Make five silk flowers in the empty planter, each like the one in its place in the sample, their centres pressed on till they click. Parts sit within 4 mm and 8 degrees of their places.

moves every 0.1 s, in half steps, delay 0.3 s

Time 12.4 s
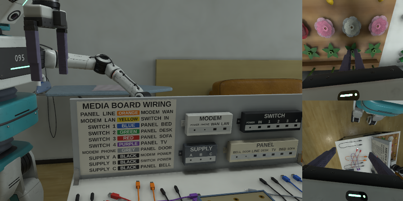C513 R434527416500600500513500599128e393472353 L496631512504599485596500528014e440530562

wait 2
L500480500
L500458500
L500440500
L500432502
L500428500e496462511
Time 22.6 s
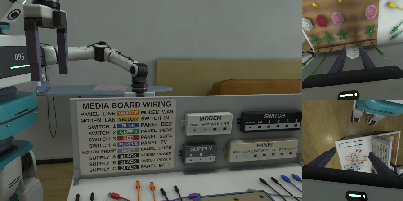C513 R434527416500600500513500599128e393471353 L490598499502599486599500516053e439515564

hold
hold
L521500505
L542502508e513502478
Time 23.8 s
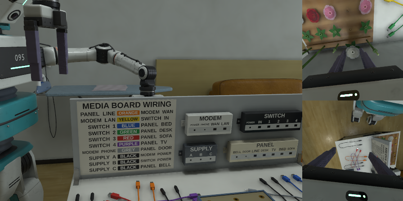C513 R434526416500600500513500599128e393471353 L499601496502599485598501518053e443518556

L500512500
hold
hold
L500502500500500500514
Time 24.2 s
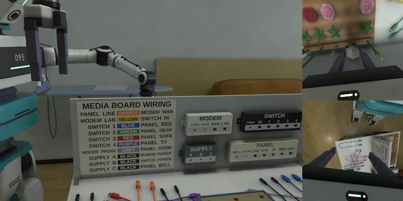C513 R434527416500600500513500599128e393472353 L499606496503599485598500518053e444520555

hold
hold
L500500500
hold
hold
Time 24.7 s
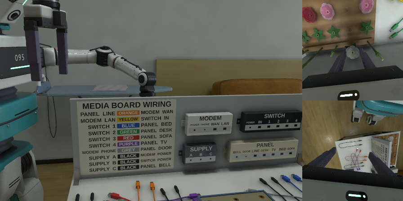C513 R434527416500600500513500599128e393472353 L499607496503599485598500518053e444520555

L500496500
L500476502
L499460508
L492482540
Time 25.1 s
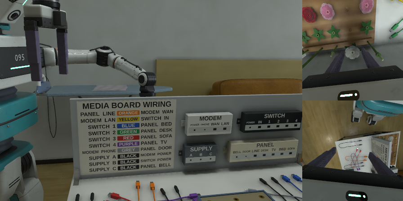C513 R434527416500600500513500599128e393472353 L499607496502599485598500518067e444520555

L485514575500500500461e471496551
L483536593
L484542595
L482548596
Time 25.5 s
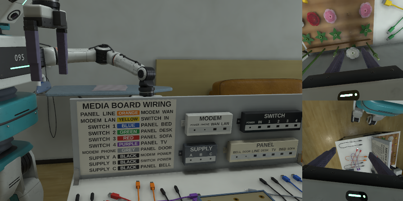C513 R434527415500600500513500599128e393472353 L498603502503599485598500518067e442518559

L484546597
L482546598
L484546595e466510533
L485542587
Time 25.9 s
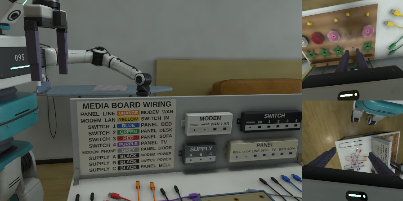C513 R434527416500600500513500599128e393472353 L494611521503599484598500518028e433521572

L487534575502500500500
L488526554
L493516537
L497510519
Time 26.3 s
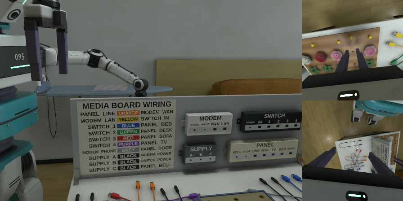C513 R434526416500600500513500599128e393471353 L491621542503599485598500518028e425525579

hold
hold
hold
L499500506
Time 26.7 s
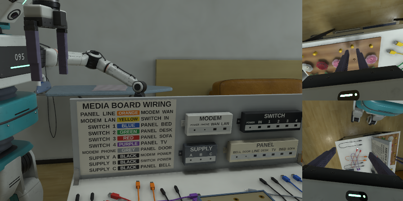C513 R434527416500600500513500599128e393471353 L489625551503599485598500518028e422526582

L498502510
L497516508
L498532502
L500536500
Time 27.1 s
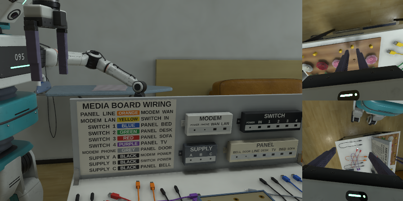C513 R434527416500600500513500599128e393471353 L489625552503599485598500518028e422526582

L502530500
L500518500
hold
hold
